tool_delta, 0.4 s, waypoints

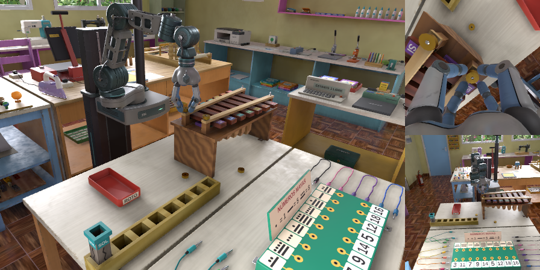R -48 383 1043, 0 100 0, -74 0 67, 36, tips 0 -27 158, 27 0 157, 0 28 157, -27 0 157. Base. Camera 642, 2 44 90, 100 -5 0

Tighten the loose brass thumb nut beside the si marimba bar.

R501499500500500518489t500507500i494500500m500496500r504500500 B501500500
